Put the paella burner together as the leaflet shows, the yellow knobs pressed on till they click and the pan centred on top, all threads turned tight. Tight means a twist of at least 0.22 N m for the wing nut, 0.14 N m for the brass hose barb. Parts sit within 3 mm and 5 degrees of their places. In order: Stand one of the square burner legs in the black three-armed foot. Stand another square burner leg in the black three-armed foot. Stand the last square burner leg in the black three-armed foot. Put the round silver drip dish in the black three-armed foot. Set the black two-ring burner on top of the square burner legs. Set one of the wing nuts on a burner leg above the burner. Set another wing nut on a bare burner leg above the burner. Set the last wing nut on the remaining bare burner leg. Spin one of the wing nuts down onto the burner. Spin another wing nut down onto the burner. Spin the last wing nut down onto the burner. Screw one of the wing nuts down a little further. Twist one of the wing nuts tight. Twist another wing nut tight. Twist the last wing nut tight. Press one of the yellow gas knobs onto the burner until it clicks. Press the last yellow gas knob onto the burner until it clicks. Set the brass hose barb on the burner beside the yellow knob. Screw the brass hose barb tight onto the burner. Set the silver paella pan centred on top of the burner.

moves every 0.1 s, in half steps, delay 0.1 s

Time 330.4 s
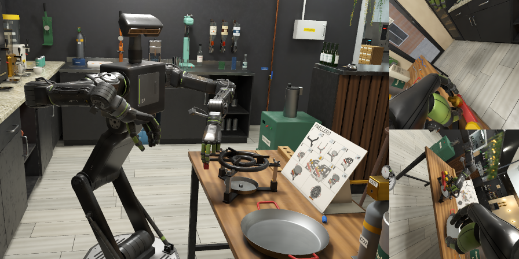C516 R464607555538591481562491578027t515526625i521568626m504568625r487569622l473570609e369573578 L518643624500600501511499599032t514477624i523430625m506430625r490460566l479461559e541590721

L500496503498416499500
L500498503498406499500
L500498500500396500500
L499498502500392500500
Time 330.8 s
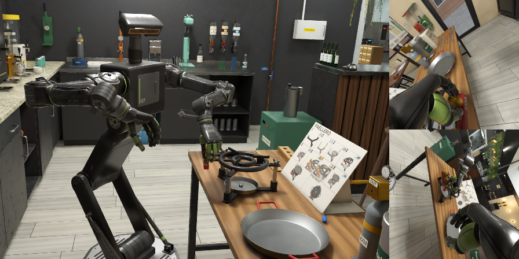C516 R464607555538591481562491578027t515526625i521568626m504568625r487569622l473570609e369573578 L519643624499600500440500580032t514477624i523430625m506430625r490460566l479461559e539593713

L500498503501394498500t501495500i500505500m500504500e458512414
L499498504501408498500
L499498504501428498500t500495500i500505500m501504500
L499498504503458500500t500501500i500505500m501504500
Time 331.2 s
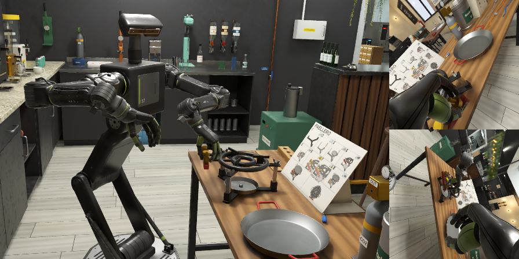C516 R464607555538591481562491578027t515526625i521568626m504568625r487569622l473570609e369573578 L519643623500600499405500532024t515474624i523435625m506433625r490460566l479461559e533595702

L499498504503484500500i500505500m500504500
Li500505500m500505500
L500500503500504500500i500506500m500505500
L500500503500528500500i500500499m500505500
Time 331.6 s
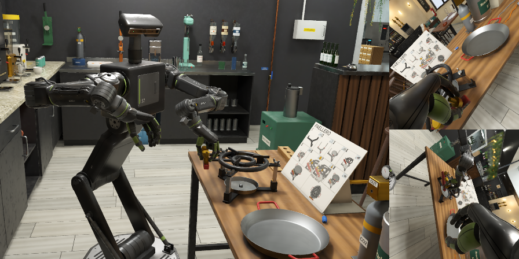C516 R465607555538591481562491578027t515526625i521568626m504568625r487569622l473570609e369573578 L519643624500600500402500520021t515475624i524439626m506438625r490460566l479461559e530596697

L497498503500556500500t501495499i500503499m500501499
L497498503500582500500t501487497i499505498m499503498r500500498l500500498e537482558
L497498503500600500500t501486497i499507498m499505497r500500497
L499498504500608500500t500486496i498508497m500506497l500500497
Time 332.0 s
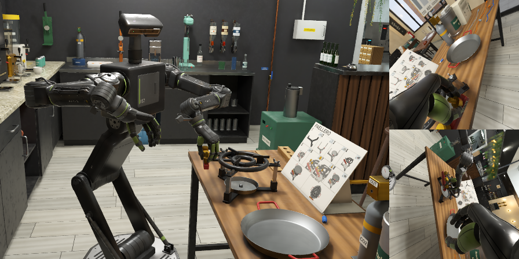C516 R464607555538591481562491578027t515526625i521568626m504568625r487569622l473570609e369573578 L519643623500600501428500569017t516472624i524441625m506440625r490460564l479460558e537593709

L500498503499606502500t500485496i498509497m500507497r500500497e529476567
L502498504499598502500t500484495i498510496m500508496r500500497l501499498e522462548
L502498504499588502500r500500497l501499498
L502498504499580502500m500508497r500500497l500499498
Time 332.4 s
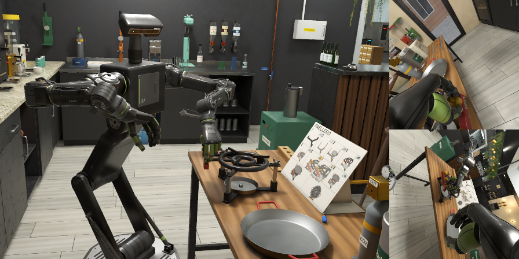C516 R464607555538591481562491578027t515526625i521568626m504568625r487569622l473570609e369573578 L518644624501600501485499599016t516471624i524440625m506440624r490460561l479460555e541589719

L502496504499576502500t499485496l500500498
L502496504499574502500r500499497l500500498
L503496503499574502500
L503496503499580502500l500499498e480544462
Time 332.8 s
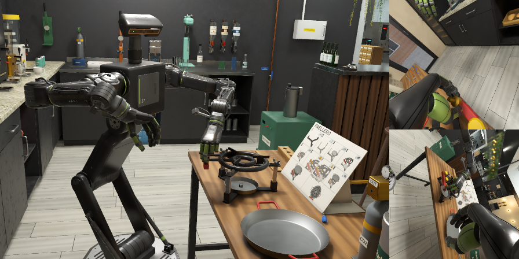C516 R464607555538591481562491578027t515526625i521568626m504568625r487569622l473570609e369573578 L518644624500600500539500592016t516471624i524440625m507439625r490459558l479459553e542588720

L505498504500588500500
L505498504500596500500r499499499
L503498503500602500500t499487496i498509497m499507497
L503498503500594503500t499495499i499504499m500503499r500499500
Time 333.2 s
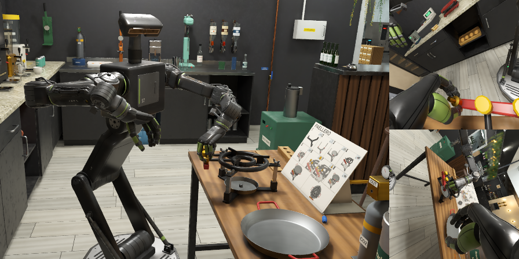C516 R464607555538591481562491578027t515526625i521568626m504568625r487569622l473570609e369573578 L518644624501600500587499549016t516471624i524440625m507439625r490458557l478458551e537595709

L503498503500578503500t500501500i500499500m500499500r501501501e453472414
L502496501500548500500t500503500i500498500m500497500
L500496503t499505500i500496500m500496500
Lt499507500i500493499m500492500r500501502l500501503
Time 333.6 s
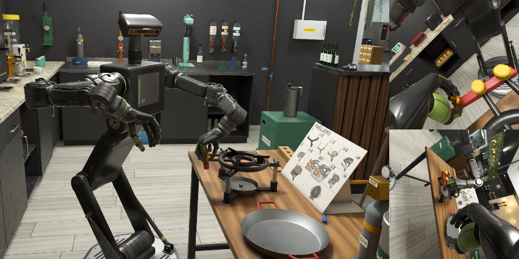C516 R464607555538591481562491578027t515526625i521568626m504568625r487569622l473570609e369574578 L519643623500600499600500504021t516473624i524436626m507437625r491459557l478458551e528591694

Lt499503500i499492499m500494500r499499504
Lt499500500i500495500r499500505l501502504
L497498503i500499500l500501504
Ll500501504
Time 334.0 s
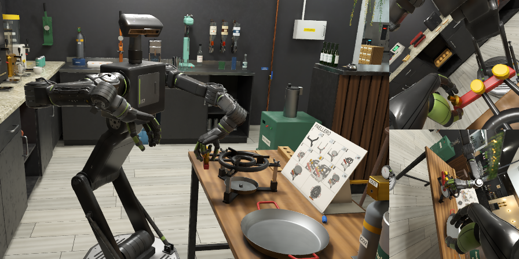C516 R465607555538591481562491578027t515526625i521568626m504568625r487569622l473570609e369573578 L519643624500600500600500504032t515477624i524429625m507430625r490459562l479460555e528591693

L497500503i500501500r500500502l500500504
Lr500500502l500500502
L497498503r500500502l501500501
Lr500500502
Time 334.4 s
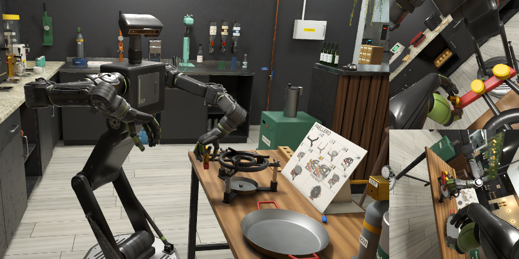C516 R464607555538591481562491578027t515526625i521568626m504568625r487569622l473570609e369573578 L519644624500600500600500504031t515476624i524430625m507430625r490460565l479461559e528591693

hold
L497498503500492500500
L500498503500466500500e522498530
L502498504500436500500
L503496505500412500500
